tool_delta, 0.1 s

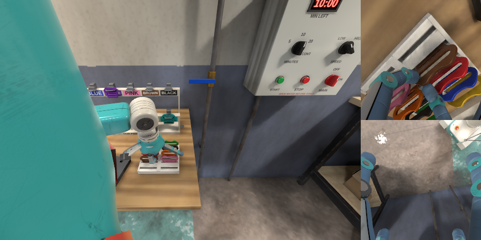R 503 -65 -1, 0 100 0, -58 0 82, 126, tips 0 -73 123, 72 0 123, 0 72 123, -72 0 123. L -95 395 333, -1 98 20, -100 0 0, 126, tips 0 101 103, 12 0 123, 0 -98 106, -12 0 123. Base. Head 55 35. Camera 455, 0 57 82, 100 0 0

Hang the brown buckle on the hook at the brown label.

R500500500t500500500m500500500 L500501502500500500500t500500500i501500500m500499499r499500500 B500500500
